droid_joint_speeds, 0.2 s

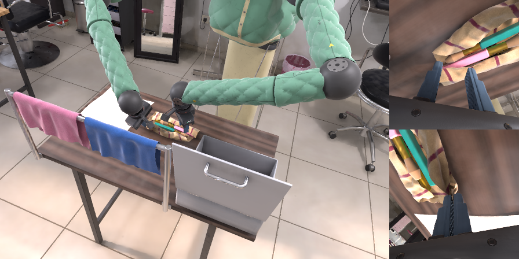R joints 79 24 -109 86 101 -84 -33, 699 -55 814, -45 -13 -89, 89 4 -45, 2. L joints 82 37 -112 109 87 -68 45, 619 94 836, -22 -5 -97, -43 -89 14, 34. Torso joints 780. Camera 1330 587 1653, -62 -38 -69, -60 80 10

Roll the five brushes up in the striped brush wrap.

[0.00, 0.00, 0.00, 0.00, 0.00, 0.00, 0.00, 0.96, -0.01, -0.02, 0.00, 0.05, -0.24, 0.06, 0.88, 0.69, -0.001]
